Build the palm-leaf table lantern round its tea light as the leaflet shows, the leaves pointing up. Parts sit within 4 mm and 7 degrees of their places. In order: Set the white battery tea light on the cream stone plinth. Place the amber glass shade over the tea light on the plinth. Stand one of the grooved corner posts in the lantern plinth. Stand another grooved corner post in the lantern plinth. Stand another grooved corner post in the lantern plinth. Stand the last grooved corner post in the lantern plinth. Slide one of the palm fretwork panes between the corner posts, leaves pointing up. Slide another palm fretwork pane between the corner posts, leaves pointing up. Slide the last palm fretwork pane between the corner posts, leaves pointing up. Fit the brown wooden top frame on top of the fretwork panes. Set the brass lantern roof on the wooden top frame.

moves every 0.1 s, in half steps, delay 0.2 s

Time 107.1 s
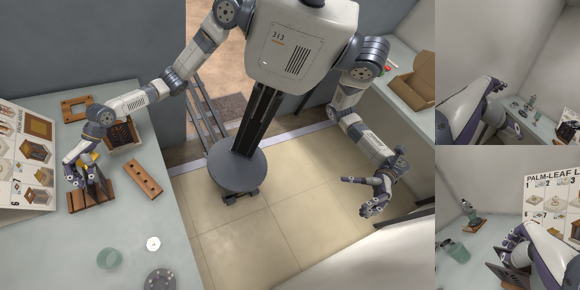C558 R415677314527566430409494459010t515534625i521559626m504559625r488560622l472562609e476662421 L628650304402519494502539592096t515512623i521394624m504394625r487393622l472396602e662668407

R500500500t499505500i500494500m500495500r500494500l501495500
Rt500502499i500498499m500500499r500494500l501494500
Rt500507497i499497498m501499499r500498499
Rt501512495i499496497r500497499
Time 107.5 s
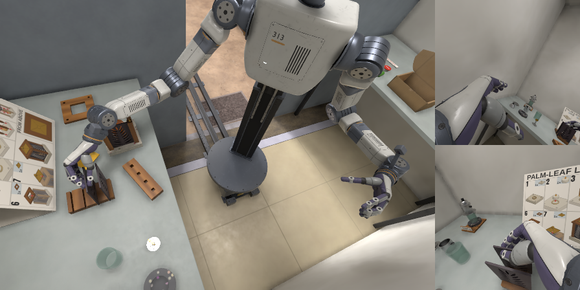C558 R415678313526566430409494459002t515538625i521554626m504554626r487554622l472556609e477662420 L628650304402519494502540592096t515512623i521394624m504394625r487393622l472396602e662668407

R500500500t501514495m500498499r501497499l500499500
R500492500i500496499r501497499
R500484500t501512496m500497499r501496498
R500480500
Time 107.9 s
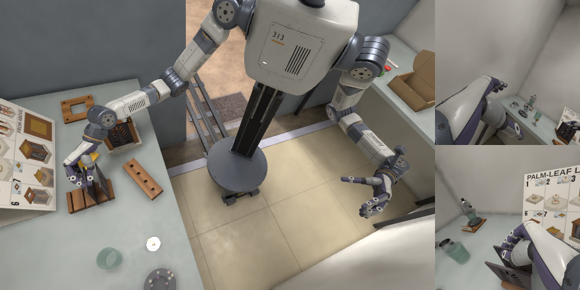C558 R415678313526567430409494459000t515538624i521553625m504554625r487553623l472553609e477662420 L628650304402519494502539592096t515512623i521394624m504394625r487393622l472396602e662668407

R500478500i499495498
R500472500r500497499
R500462500
R501442501
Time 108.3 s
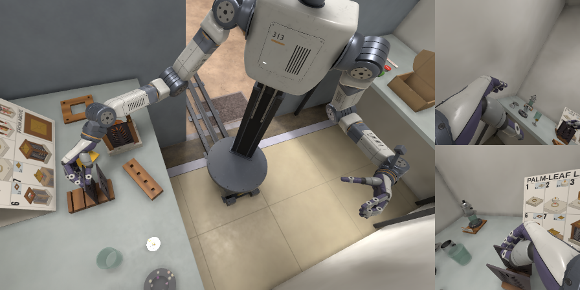C558 R415675313526566430409494459000t515539624i521554625m504554625r487552622l472552609e476662420 L628650304402519494502539592096t515512623i521394624m504394625r487393622l472396602e662668407

R503422503
R501404507
R501392510
R504390516500498500500
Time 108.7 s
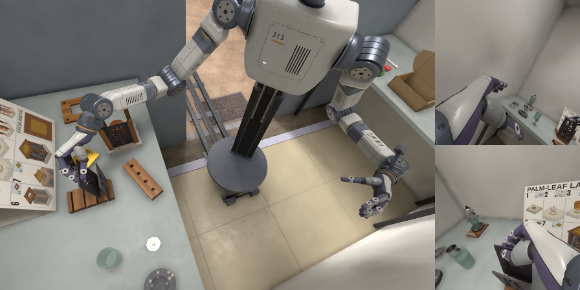C558 R416663314526566430409494459000t516539624i520555625m504553625r487551622l473552609e474660420 L628650304402519494502539592096t515512623i521394624m504394625r487393622l472396602e662668407

R507394524
R510396535
R512404550500498500500
R515424564
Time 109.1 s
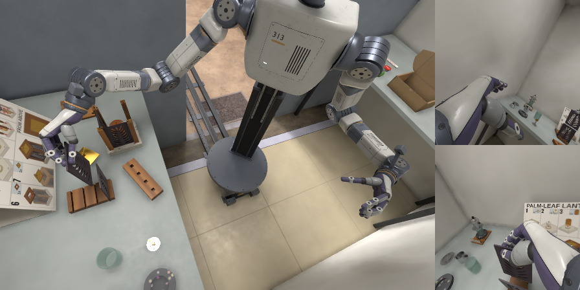C558 R417640317527567430409493459000t516539624i520555625m504553625r487551622l473552609e467654418 L628650304402519494502539592096t515512623i521394624m504394625r487393622l472396602e662668407

R519448577499496501500
R525476588
R527498599499496501500
R529512606
